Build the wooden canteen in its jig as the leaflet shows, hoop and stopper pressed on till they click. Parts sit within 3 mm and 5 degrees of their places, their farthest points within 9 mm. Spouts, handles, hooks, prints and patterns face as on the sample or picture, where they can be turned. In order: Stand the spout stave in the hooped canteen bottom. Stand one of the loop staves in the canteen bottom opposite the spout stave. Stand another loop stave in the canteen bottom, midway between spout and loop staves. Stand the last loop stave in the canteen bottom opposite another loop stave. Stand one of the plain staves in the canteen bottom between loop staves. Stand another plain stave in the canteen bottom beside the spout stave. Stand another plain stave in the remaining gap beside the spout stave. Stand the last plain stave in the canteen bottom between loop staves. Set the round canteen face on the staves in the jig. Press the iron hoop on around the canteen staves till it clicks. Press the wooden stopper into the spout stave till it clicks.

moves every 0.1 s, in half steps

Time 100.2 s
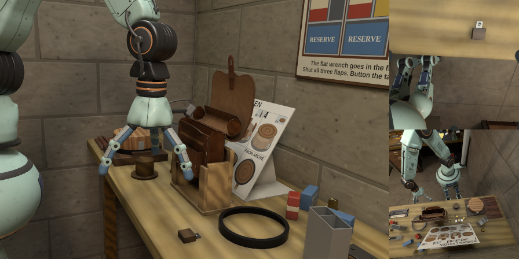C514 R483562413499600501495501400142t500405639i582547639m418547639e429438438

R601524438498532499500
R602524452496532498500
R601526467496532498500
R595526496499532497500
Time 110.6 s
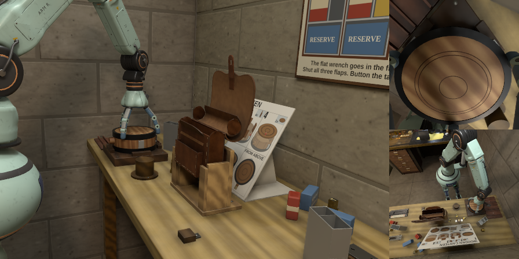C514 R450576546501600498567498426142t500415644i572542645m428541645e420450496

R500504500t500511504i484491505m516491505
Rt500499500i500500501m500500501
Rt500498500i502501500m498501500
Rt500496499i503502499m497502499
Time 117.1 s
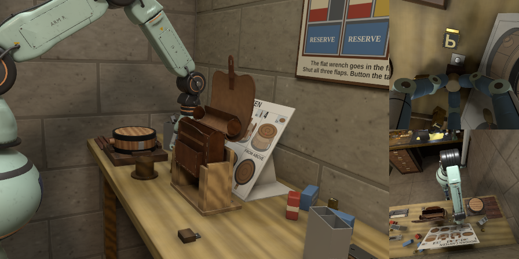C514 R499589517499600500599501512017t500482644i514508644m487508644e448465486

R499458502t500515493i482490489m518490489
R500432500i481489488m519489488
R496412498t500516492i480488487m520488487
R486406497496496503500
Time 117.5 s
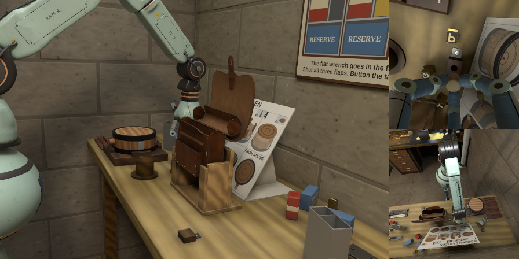C514 R499576517500600501599500513016t500482645i513508644m487508644e443457482

R461432493487488507500t500517491i479488486m521488486
R435470491480478512500
R413502486471468516500
R397522477465460520500
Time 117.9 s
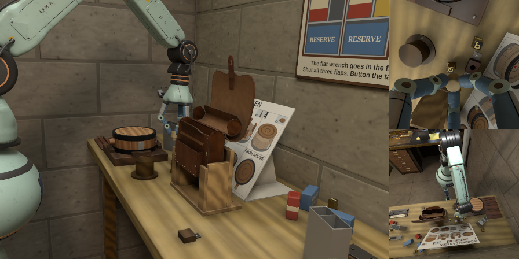C514 R485567514493599486596510527016t500482645i513508644m487508644e435451483

R392526465457454521500
R394518457453450520500
R400508449451446519500
R409500445448444518500
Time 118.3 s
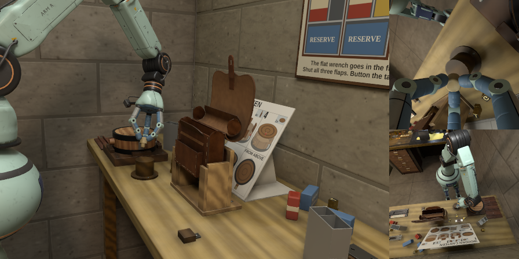C514 R462571504492587451577537552016t500482645i513508644m487508644e429452492

R422496450447442515500
R435496457449440511500
R444496464451440508500
R455494474452442504500
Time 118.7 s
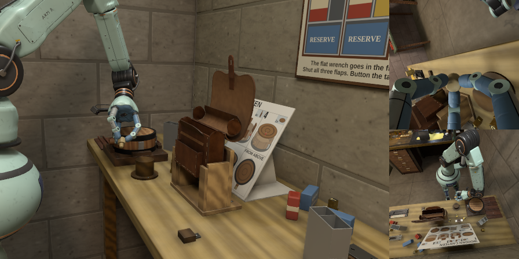C514 R448569493515562423547564561016t500482645i513508644m487508644e421455502

R466492482456440502500
R473488490459440501500
R479484500461442497500
R482484509462442496500
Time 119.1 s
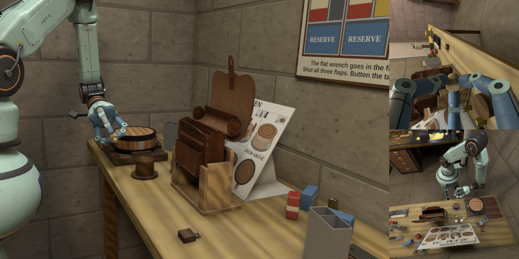C514 R443566491551536422520583552016t500482645i513508644m487508644e409460513

R483486518466442496500
R485490528469442495500
R485498542471442491500
R482506551473442490500
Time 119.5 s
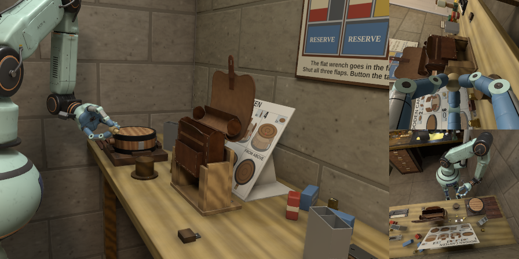C514 R440563497583516446505593536016t500482645i513508644m487508644e396467522

R475512557475442491500
R469516558475442491500
R461520561477442492500
R454522562479440493500
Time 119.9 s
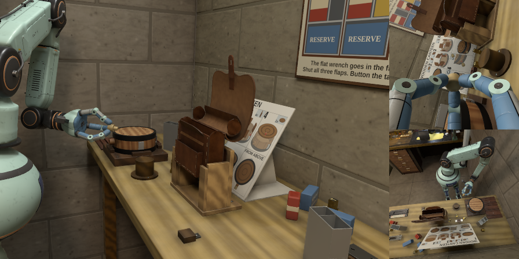C514 R434566512599503486499598518016t500482645i513508644m487508644e381478530

R444524559480440494500
R437528555483442493500
R438534549485448494500
R445540539488454498500
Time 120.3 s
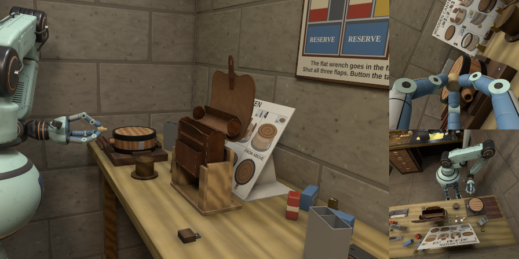C514 R421572525596499529500600504016t500482645i513508644m487508644e366490533

R465548527491468500500
R487552516496484500500
R503544508
R506530501
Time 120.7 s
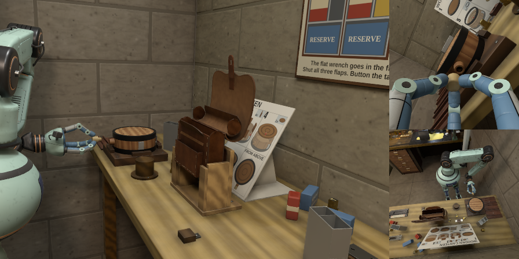C514 R416582530590500543500600500016t500482645i513508644m487508644e362502535

R504514500
hold
R500500500
hold
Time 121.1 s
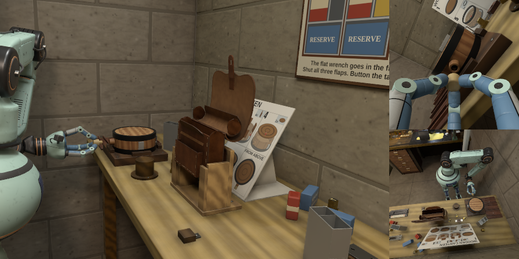C514 R417584530590500543500600500016t500482645i513508644m487508644e363504536

R500500500500498500500
R508500502501498498500
R515502501503498495500
R522502505504498493500
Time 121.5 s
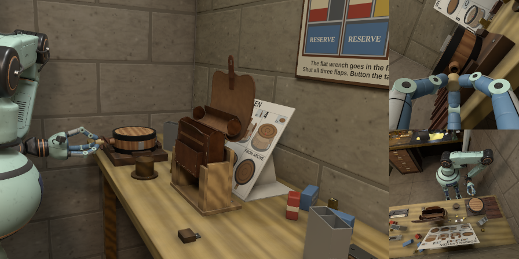C514 R419584531589497545502600501016t500482645i513508644m487508644e366506537

R526502507504498493500
R523500508
R517500507
R513500505
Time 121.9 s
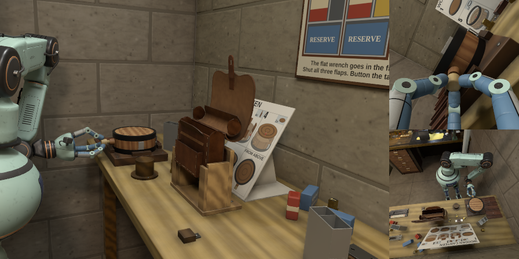C514 R424584532589495545505600502016t500482645i513508644m487508644e373508538

R509500505
hold
hold
hold
R504500502
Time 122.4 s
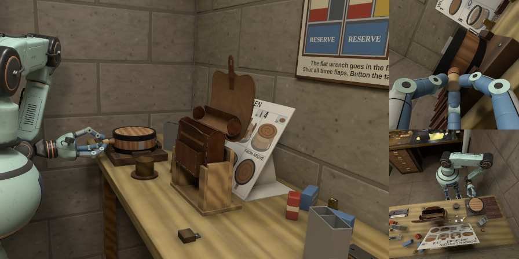C514 R424584533589495545505600502016t500482645i513508644m487508644e375508538

R507500504
R513500505
R515500506
R512500507
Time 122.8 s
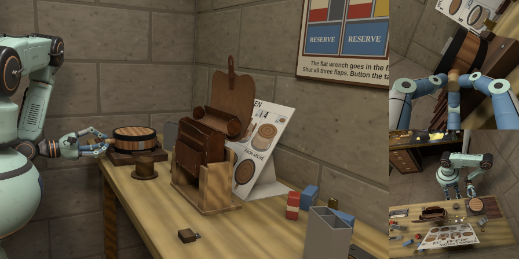C514 R426584533589494545505600502016t500482645i513507643m487507643e377508538

R514502507t500518490i480489487m520490487
hold
Rt500517491i480488487m520488487
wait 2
R507502504
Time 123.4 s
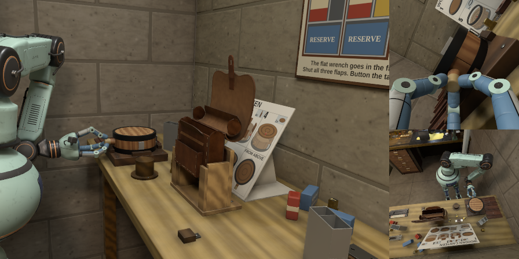C514 R426584534589494545505600502016t500482645i513507643m487507643e378508538

R500500500
R495500497
R491500495
R491500495
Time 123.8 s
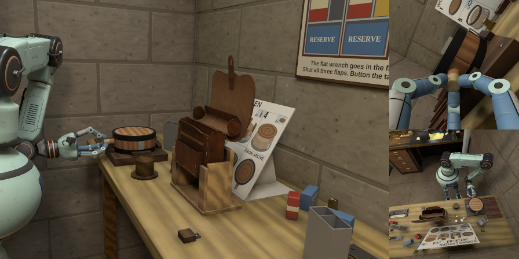C514 R425584533589495545505600502016t500482645i513507643m487507643e376508538

hold
R498500499
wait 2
R500500500
R502500501t500513494i484491490m516491490
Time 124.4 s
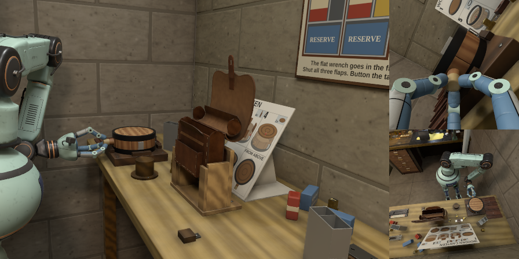C514 R425584533589495545505600502016t500482645i513508643m487507643e376508538

R502500501t500505498i494497497m506497497
Rt500499500i501500500m499500500
Rt500497500i503502500m497502500
hold
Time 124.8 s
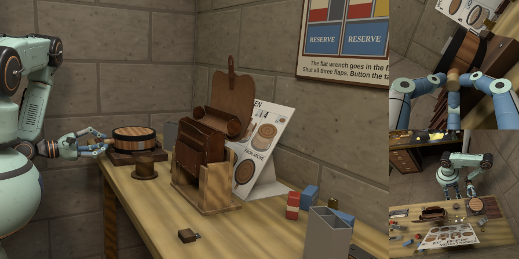C514 R425584533589495545505600502021t500480645i515509644m485508644e376508538

hold
Ri502501501m498501501
Rt500498501i504502502m496502502
Rt500497501i505503502m495503502
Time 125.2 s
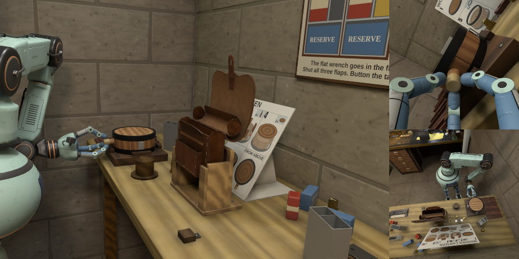C514 R425584533589495545505600502026t500478645i518510644m483510645e376508538

R495500497t500496501
R487498495t500497501i503502501m497502501
R476494490i502501501m498501501
R465490484
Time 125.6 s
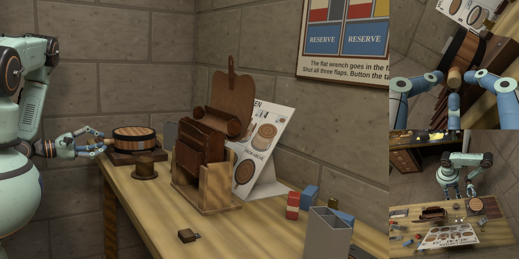C514 R422584532589495545505600502035t500474646i522513646m478512646e372508538

R460482481
R460474481
R469474486
R479482489
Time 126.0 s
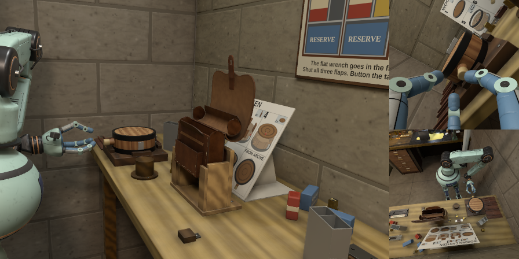C514 R414579528589495545505600502035t500474647i522513646m478513646e359503535

R491492495
hold
R500500500
hold
